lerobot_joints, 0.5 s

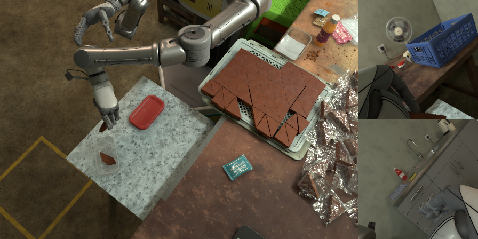R joints 30 12 -22 144 -14 -95 112, 585 -146 358, 75 64 -19, 64 -77 -6, 104, tips 9 -10 133, 25 112 135, 7 113 135, -11 113 131. L joints 100 21 -84 53 -126 103 -65, 781 66 250, 26 17 -95, -37 -89 -26, 10, tips 17 -31 122, 18 -69 124, 7 -46 78, -11 -44 70. Torso joints 573. Camera 995 508 1219, -35 -23 -91, -59 80 2
{"right_j1.pos": 30.3, "right_j2.pos": 12.4, "right_j3.pos": -22.1, "right_j4.pos": 143.5, "right_j5.pos": -14.5, "right_j6.pos": -94.7, "right_j7.pos": 112.3, "right_grip.pos": 100, "right_thumb_x.pos": 8.8, "right_thumb_y.pos": -9.9, "right_thumb_z.pos": 133.1, "right_index_x.pos": 24.9, "right_index_y.pos": 112.2, "right_index_z.pos": 134.9, "right_middle_x.pos": 6.5, "right_middle_y.pos": 112.7, "right_middle_z.pos": 135.4, "right_ring_x.pos": -11.4, "right_ring_y.pos": 113.1, "right_ring_z.pos": 131.4, "left_j1.pos": 100.2, "left_j2.pos": 20.8, "left_j3.pos": -84.4, "left_j4.pos": 52.6, "left_j5.pos": -125.8, "left_j6.pos": 102.8, "left_j7.pos": -64.7, "left_grip.pos": 10, "left_thumb_x.pos": 16.6, "left_thumb_y.pos": -31.5, "left_thumb_z.pos": 121.9, "left_index_x.pos": 18.0, "left_index_y.pos": -68.7, "left_index_z.pos": 123.7, "left_middle_x.pos": 6.9, "left_middle_y.pos": -46.5, "left_middle_z.pos": 78.4, "left_ring_x.pos": -10.9, "left_ring_y.pos": -43.6, "left_ring_z.pos": 70.2, "t1.pos": 572.9}

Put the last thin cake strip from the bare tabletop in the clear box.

{"right_j1.pos": 29.7, "right_j2.pos": 12.4, "right_j3.pos": -22.2, "right_j4.pos": 143.4, "right_j5.pos": -14.7, "right_j6.pos": -94.0, "right_j7.pos": 112.3, "right_grip.pos": 100, "right_thumb_x.pos": 8.8, "right_thumb_y.pos": -9.9, "right_thumb_z.pos": 133.1, "right_index_x.pos": 24.9, "right_index_y.pos": 112.2, "right_index_z.pos": 134.9, "right_middle_x.pos": 6.5, "right_middle_y.pos": 112.7, "right_middle_z.pos": 135.4, "right_ring_x.pos": -11.4, "right_ring_y.pos": 113.1, "right_ring_z.pos": 131.4, "left_j1.pos": 99.5, "left_j2.pos": 20.8, "left_j3.pos": -83.3, "left_j4.pos": 53.0, "left_j5.pos": -127.0, "left_j6.pos": 103.2, "left_j7.pos": -64.7, "left_grip.pos": 9, "left_thumb_x.pos": 16.6, "left_thumb_y.pos": -32.3, "left_thumb_z.pos": 122.2, "left_index_x.pos": 18.1, "left_index_y.pos": -67.4, "left_index_z.pos": 123.0, "left_middle_x.pos": 6.9, "left_middle_y.pos": -46.6, "left_middle_z.pos": 78.7, "left_ring_x.pos": -10.9, "left_ring_y.pos": -43.6, "left_ring_z.pos": 69.8, "t1.pos": 529.9}
